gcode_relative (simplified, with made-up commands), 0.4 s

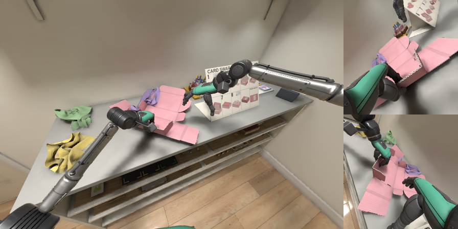R 545 -171 168, 1 0 -100, 64 77 0, 96, tips 15 -20 118, 21 114 119, 4 115 121, -12 115 117, -28 112 97. L 544 52 56, 13 -5 -99, -88 46 -14, 0, tips 15 -36 124, 24 -48 125, 6 -48 123, -10 -41 60, -21 -40 54. Base. Head -6 33. Camera 151 -9 489, 75 -8 -66, -10 -99 1

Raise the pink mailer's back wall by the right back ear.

T2 G91 G1 X-35.2 Y-15.2 Z-24.9 A-4.0 B-8.1 C9.7 S0.0
T2 M100 (ring) 0.0 -1.5 -2.6
T2 M100 (little) -0.5 -1.2 -2.1
